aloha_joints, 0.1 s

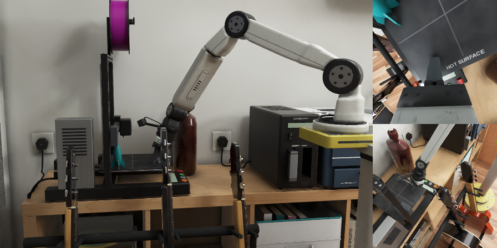R joints 38 58 87 40 12 126, 582 -343 100, 42 -16 -89, -37 -93 0, 0. Camera 647 877 406, -14 -98 -15, -99 14 0
[0.670, 1.015, 1.523, 0.692, 0.204, 2.202, 0.00]

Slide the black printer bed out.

[0.697, 1.001, 1.589, 0.847, 0.183, 2.020, 0.00]
